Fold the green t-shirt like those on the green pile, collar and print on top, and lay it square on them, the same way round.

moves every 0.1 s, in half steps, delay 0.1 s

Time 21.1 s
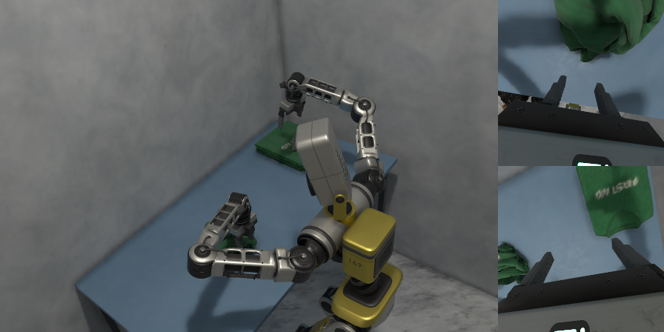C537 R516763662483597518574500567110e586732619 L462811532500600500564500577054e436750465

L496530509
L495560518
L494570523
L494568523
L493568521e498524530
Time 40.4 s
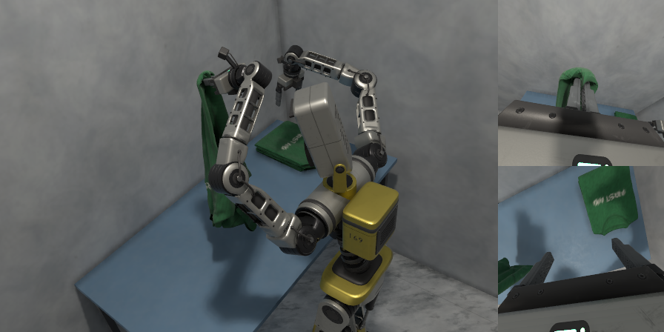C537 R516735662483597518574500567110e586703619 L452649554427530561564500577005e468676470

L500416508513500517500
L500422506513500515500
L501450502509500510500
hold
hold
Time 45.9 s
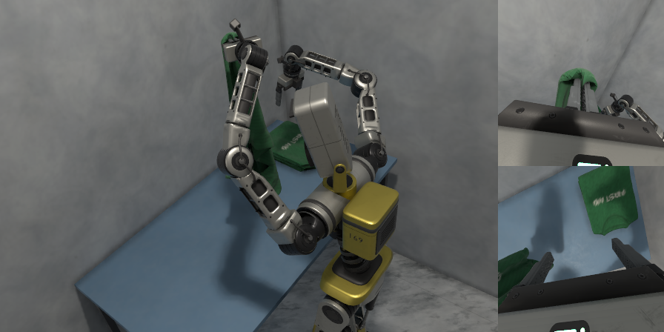C537 R516735662483597518574500567110e586703619 L475633586470514594595500531005e471678488

L535508544500526500500
L535508542500526500500
L535510542500526500500
L535508542500526500500
L535508542500526500500
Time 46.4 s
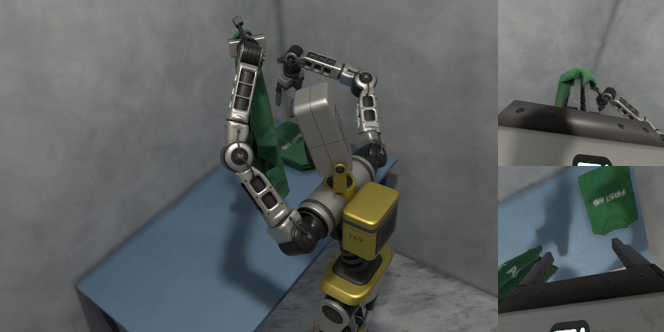C537 R516735662483597518574500567110e586703619 L484636598493515599600500507005e472681497

L534508538499524498500
L521504523
L506502507502504499500
L499500498
hold
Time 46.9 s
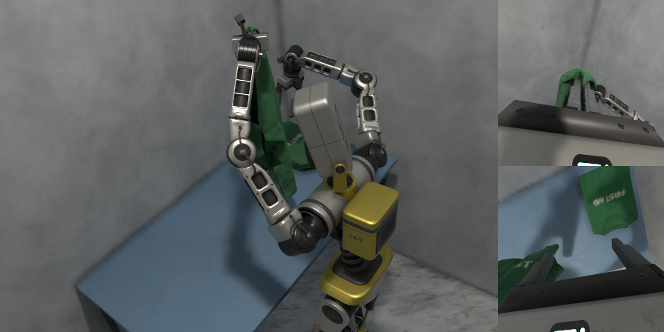C537 R516735662483597518574500567110e586703619 L490637605506515599600500494005e474684505

hold
hold
L502498499500502500500
hold
hold
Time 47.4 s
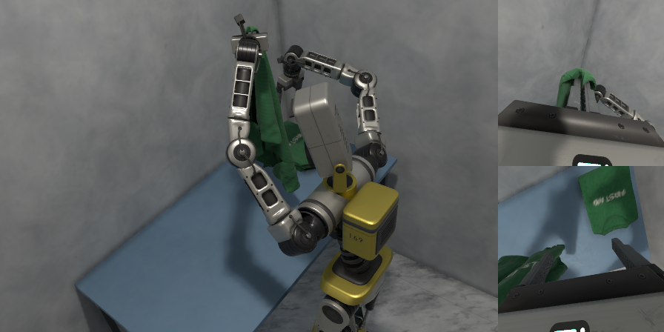C537 R516735662483597518574500567110e586703619 L489637605507515599600500493005e474684505

L500500500
hold
hold
hold
hold
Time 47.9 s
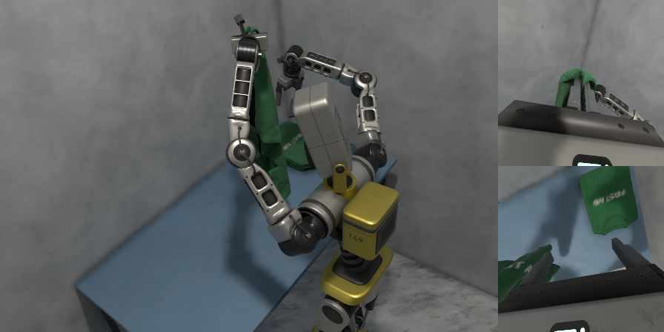C537 R516735662483597518574500567110e586703619 L489637605507515599600500493005e474684505

hold
hold
hold
hold
hold
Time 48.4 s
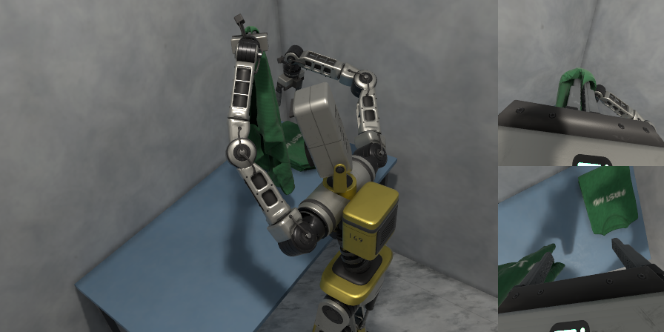C537 R516735662483597518574500567110e586703619 L489637605507515599600500493005e474684505

hold
hold
hold
hold
hold
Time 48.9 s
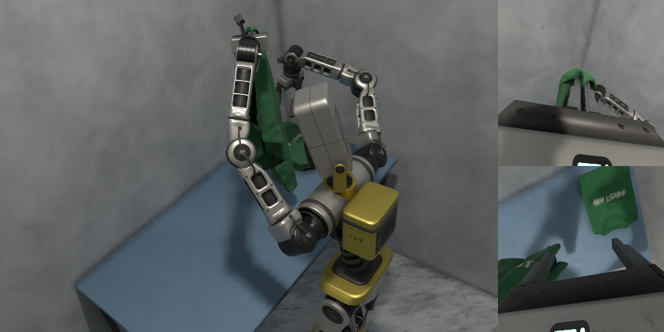C537 R516735662483597518574500567110e586703619 L489637605507515599600500493005e474684505

hold
hold
hold
hold
hold
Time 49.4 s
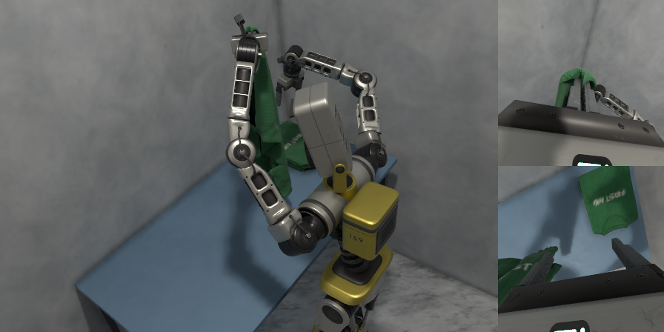C537 R516735662483597518574500567110e586703619 L489637605507515599600500493005e474684505

hold
hold
hold
hold
hold
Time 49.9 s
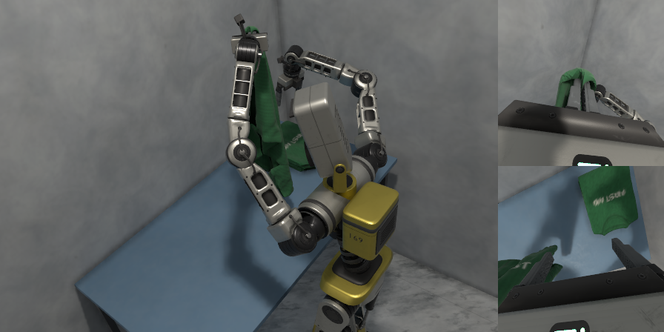C537 R516735662483597518574500567110e586703619 L489637605507515599600500493005e474684505

hold
hold
hold
hold
hold
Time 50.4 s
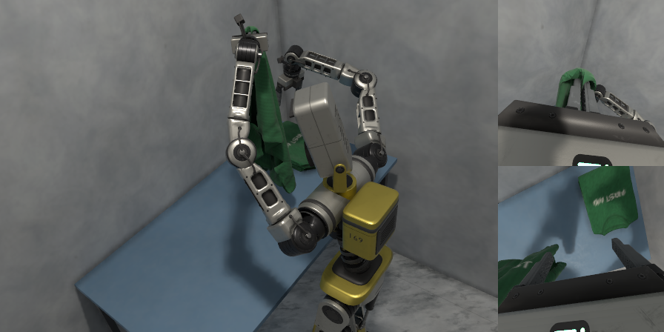C537 R516735662483597518574500567110e586703619 L489637605507515599600500493005e474684505

hold
hold
hold
hold
hold
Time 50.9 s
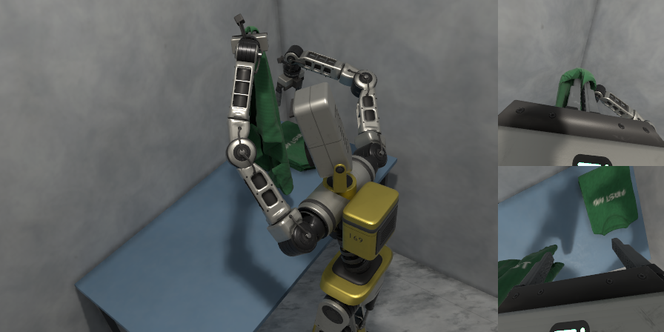C537 R516735662483597518574500567110e586703619 L489637605507515599600500493005e474684505

hold
hold
hold
L487514506500500500500
L472530512
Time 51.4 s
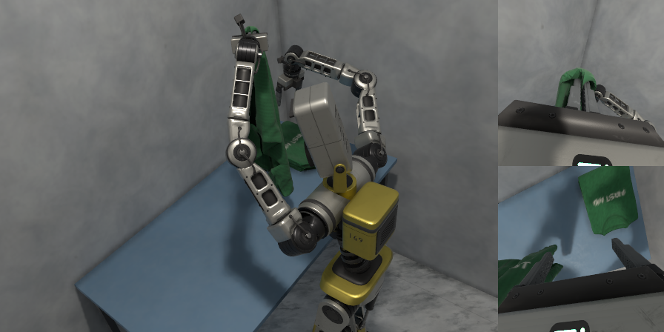C537 R516735662483597518574500567110e586703619 L489637605507515599600500493005e474684505

L463538517500498500500
L463536517
L467536516
L467536516
L465536516500498500500
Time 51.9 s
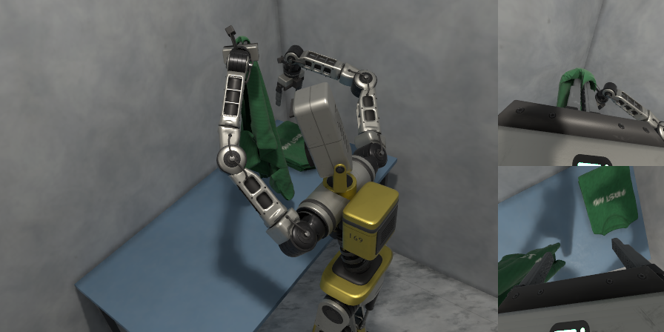C537 R516735662483597518574500567110e586703619 L480647609506515599600500494005e466689505

L465536516
L467536516
L468536513500498500500
L479538491496498501500
L493542467492500500500
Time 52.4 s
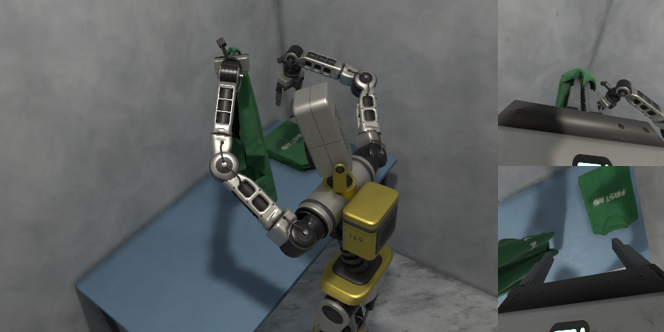C537 R516735662483597518574500567110e586703619 L471658613503516599600500497005e460696505

L499542454492500500500
L499544454492500500500
L498544457490502501500
L498544457489502499500
L500544456489500499500e477508457
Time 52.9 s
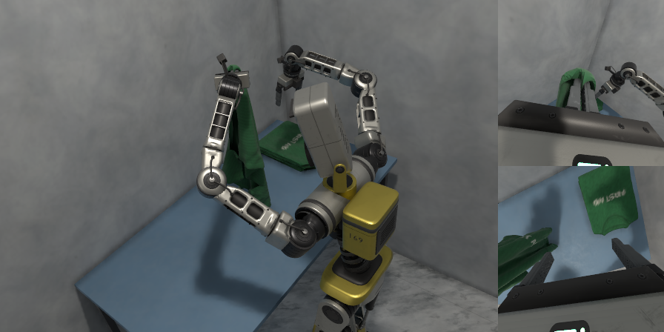C537 R516735662483597518574500567110e586703619 L470670601503524597600500496005e450700494

L500544456490500501500
L499542454492500500500
L498544457492500500500
L498544457490500501500
L500542456490500501500
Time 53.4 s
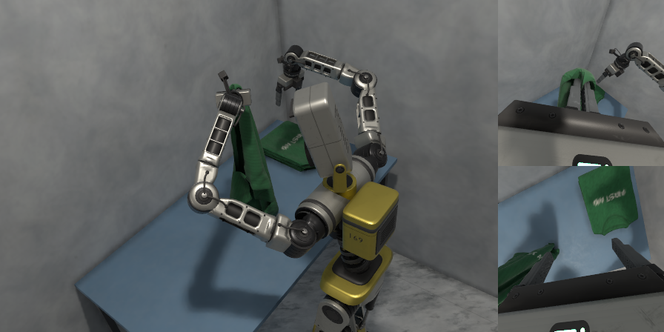C537 R516735662483597518574500567110e586703619 L470682589503532595600500497005e444703483

L499542454490500501500
L498544455489502499500
L498544457489502499500
L498544457492500500500
L500542456492500500500
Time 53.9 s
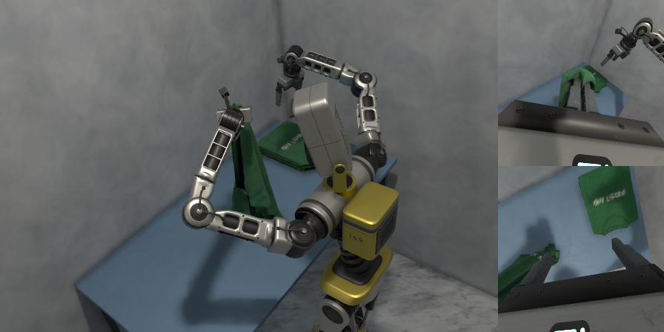C537 R516735662483597518574500567110e586703619 L470694577503540592600499497005e441708472

L498544457490500501500
L498544457490500501500
L498542457490500501500
L499542454490500501500
L499544454492500500500e500518456
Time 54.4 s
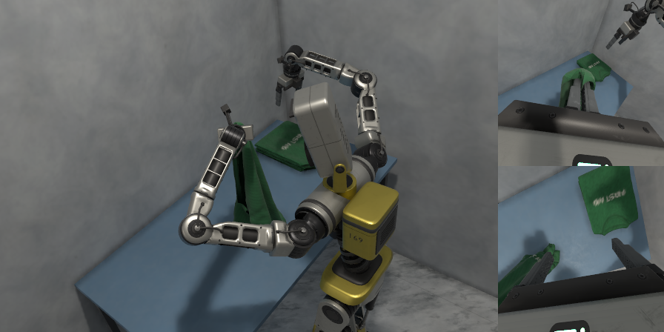C537 R516735662483597518574500567110e586703619 L469706565502548588600500498005e439713462

L498544455491500498500e502518456
L496542455489500499500e503518458
L487540456489496499500e505516459
L477538455489492499500
L470538452487490498500
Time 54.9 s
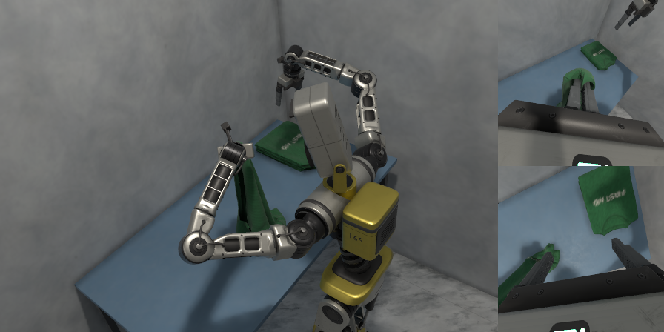C537 R516735662483597518574500567110e586703619 L467717552500556583600499501005e439718450

L470536452487490498500
L470536452487490498500
L470536452487490498500
L470536452489488497500
L472536452489488497500
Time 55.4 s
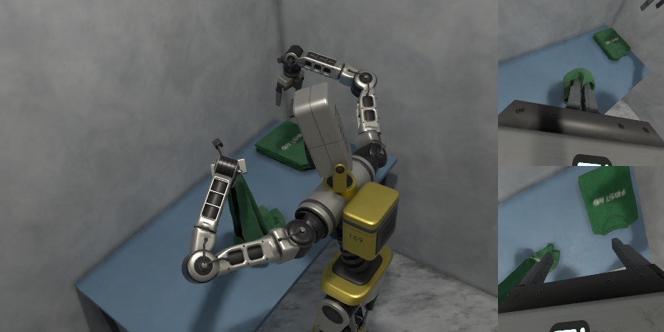C537 R516735662483597518574500567110e586703619 L459727539494565576599497510005e442724438

L470536452487490498500
L470536452487490498500
L470536452489488497500
L472536452489488497500
L472536452487490498500
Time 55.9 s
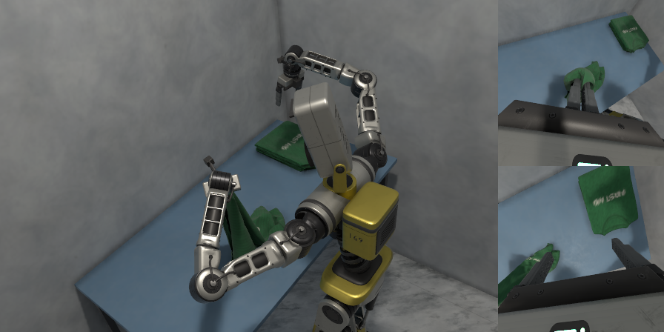C537 R516735662483597518574500567110e586703619 L451738526488573567598496521005e447730427

L469536451487490498500
L470536452489488497500
L472536452489488497500
L472536452487490498500
L469536451487488498500
